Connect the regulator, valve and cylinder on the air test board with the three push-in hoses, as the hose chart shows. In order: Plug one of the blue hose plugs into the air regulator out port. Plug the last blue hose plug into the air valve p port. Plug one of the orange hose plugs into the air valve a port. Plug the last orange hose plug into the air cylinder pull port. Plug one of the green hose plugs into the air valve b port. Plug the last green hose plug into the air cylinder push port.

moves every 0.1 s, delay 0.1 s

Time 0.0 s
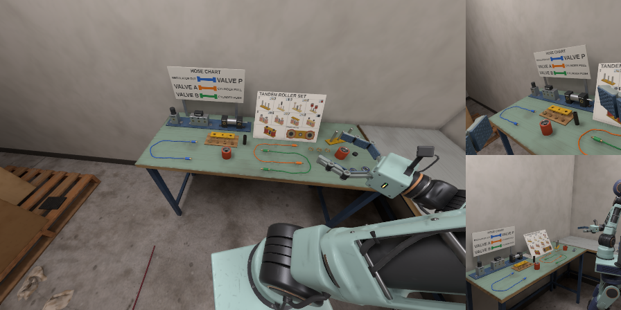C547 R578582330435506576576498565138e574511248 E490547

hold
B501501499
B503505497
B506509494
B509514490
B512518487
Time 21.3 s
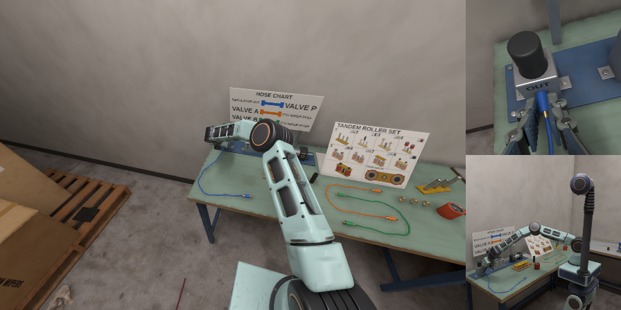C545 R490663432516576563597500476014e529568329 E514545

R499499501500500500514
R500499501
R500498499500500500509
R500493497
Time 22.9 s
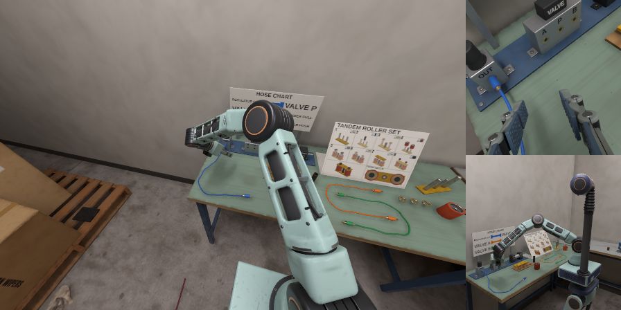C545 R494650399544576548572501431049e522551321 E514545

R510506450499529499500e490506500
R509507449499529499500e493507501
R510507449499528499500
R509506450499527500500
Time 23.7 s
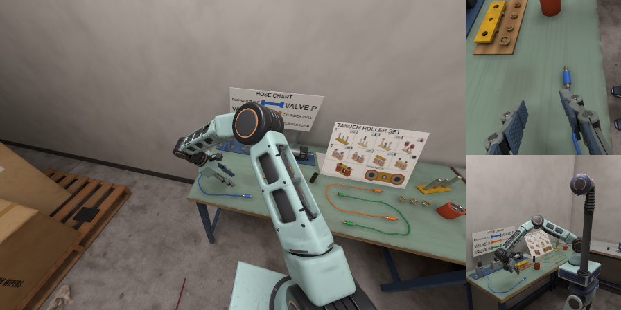C545 R501655358565576503503501400049e517551319 E514545

R502502486499508499500
R501501494
R501501498500502500500
hold
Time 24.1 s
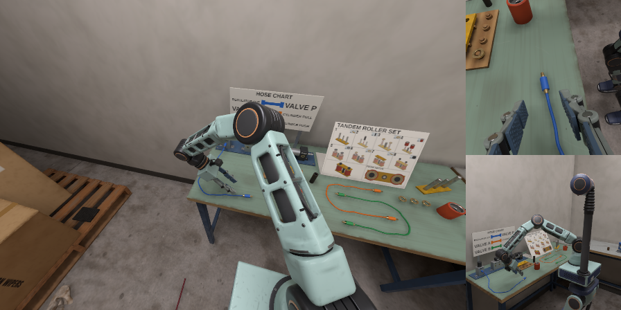C545 R502656351565575494490500400049e518551319 E514545

R500500500
hold
R502502500e504502503
R506506499500499500493
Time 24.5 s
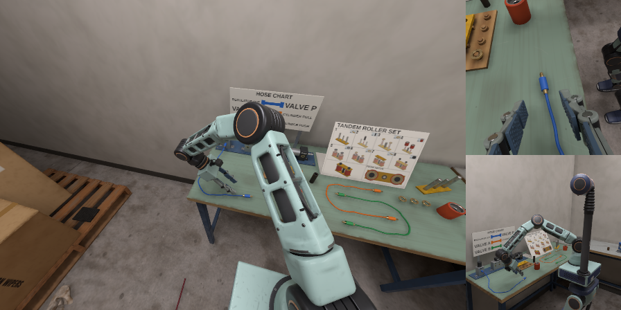C545 R502656351565576493489500401049e518551320 E514545

R513511499
R517515498499500500489
R520519498
R522522498500500500497
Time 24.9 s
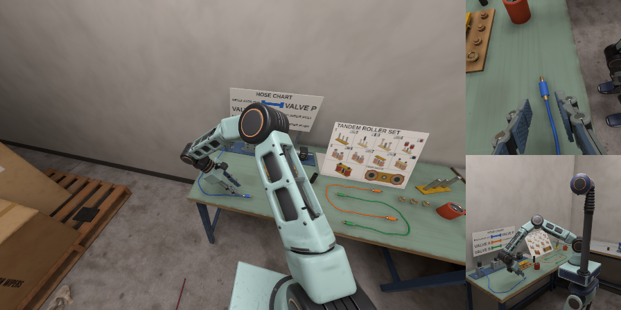C545 R508661350565576493489500401037e521552321 E514545

R520522498
R516520498
R511516499
R507512499
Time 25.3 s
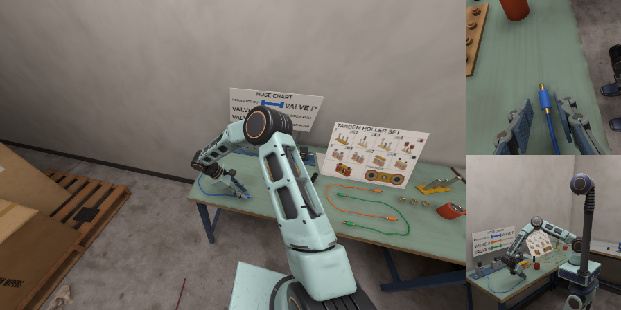C545 R516671350565575493490500401034e524555323 E514545

R503508499
R501505500
hold
hold
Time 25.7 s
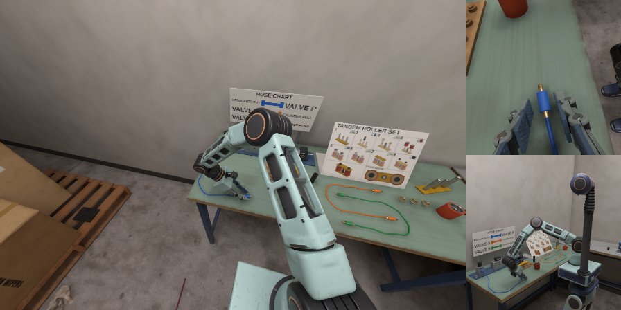C545 R517673349565575493490500401034e524557324 E514545

R501502500499500500490
R501502500499500500490
R501502500500500501466
R500502499
R500502499499500500500
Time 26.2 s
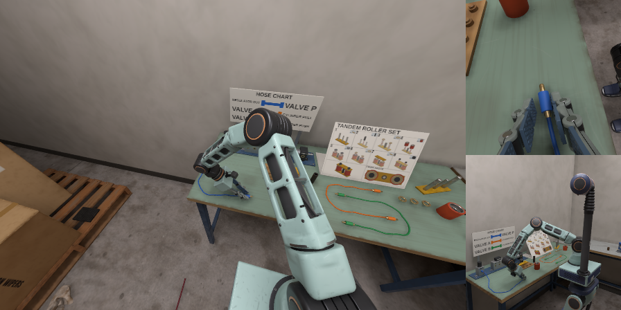C545 R518673350565575493490500401023e524557324 E514545

hold
hold
hold
hold
